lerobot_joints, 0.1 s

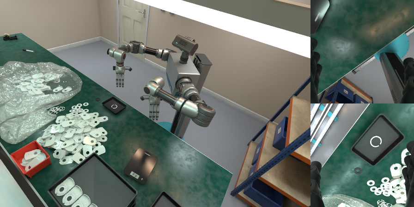R joints 96 15 -83 77 -87 100 152, 558 -27 1018, 0 0 -100, 0 100 0, 126, tips 0 -75 145, 23 74 147, 0 74 147, -23 74 147. L joints -4 106 18 131 -69 90 -46, 322 361 1040, 0 0 -100, 0 -100 0, 126, tips 0 76 145, 23 -74 147, 0 -74 147, -23 -74 147. Torso joints 635. Base. Camera 515 1155 1833, -19 -72 -66, -98 13 14
{"right_j1.pos": 95.5, "right_j2.pos": 15.5, "right_j3.pos": -82.6, "right_j4.pos": 76.9, "right_j5.pos": -86.8, "right_j6.pos": 99.9, "right_j7.pos": 152.1, "right_grip.pos": 100, "right_thumb_x.pos": 0.0, "right_thumb_y.pos": -75.3, "right_thumb_z.pos": 145.1, "right_index_x.pos": 23.0, "right_index_y.pos": 73.6, "right_index_z.pos": 146.7, "right_middle_x.pos": 0.0, "right_middle_y.pos": 73.6, "right_middle_z.pos": 146.7, "right_ring_x.pos": -23.0, "right_ring_y.pos": 73.6, "right_ring_z.pos": 146.7, "left_j1.pos": -4.4, "left_j2.pos": 106.2, "left_j3.pos": 18.5, "left_j4.pos": 130.7, "left_j5.pos": -68.9, "left_j6.pos": 89.5, "left_j7.pos": -46.1, "left_grip.pos": 100, "left_thumb_x.pos": 0.0, "left_thumb_y.pos": 75.8, "left_thumb_z.pos": 144.9, "left_index_x.pos": 23.0, "left_index_y.pos": -74.1, "left_index_z.pos": 146.5, "left_middle_x.pos": 0.0, "left_middle_y.pos": -74.1, "left_middle_z.pos": 146.5, "left_ring_x.pos": -23.0, "left_ring_y.pos": -74.1, "left_ring_z.pos": 146.5, "t1.pos": 635.4, "forward.pos": 0.0, "left.pos": 0.0, "turn_left.pos": 0.0}

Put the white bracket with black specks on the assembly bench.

{"right_j1.pos": 95.4, "right_j2.pos": 15.6, "right_j3.pos": -82.6, "right_j4.pos": 76.8, "right_j5.pos": -86.8, "right_j6.pos": 99.8, "right_j7.pos": 151.9, "right_grip.pos": 100, "right_thumb_x.pos": 0.0, "right_thumb_y.pos": -75.3, "right_thumb_z.pos": 145.1, "right_index_x.pos": 23.0, "right_index_y.pos": 73.6, "right_index_z.pos": 146.8, "right_middle_x.pos": 0.0, "right_middle_y.pos": 73.6, "right_middle_z.pos": 146.8, "right_ring_x.pos": -23.0, "right_ring_y.pos": 73.6, "right_ring_z.pos": 146.8, "left_j1.pos": -5.0, "left_j2.pos": 106.9, "left_j3.pos": 18.7, "left_j4.pos": 130.5, "left_j5.pos": -68.6, "left_j6.pos": 89.0, "left_j7.pos": -46.1, "left_grip.pos": 100, "left_thumb_x.pos": 0.0, "left_thumb_y.pos": 75.8, "left_thumb_z.pos": 144.9, "left_index_x.pos": 23.0, "left_index_y.pos": -74.1, "left_index_z.pos": 146.5, "left_middle_x.pos": 0.0, "left_middle_y.pos": -74.1, "left_middle_z.pos": 146.5, "left_ring_x.pos": -23.0, "left_ring_y.pos": -74.1, "left_ring_z.pos": 146.5, "t1.pos": 635.4, "forward.pos": 29.5, "left.pos": -28.3, "turn_left.pos": 3.8}
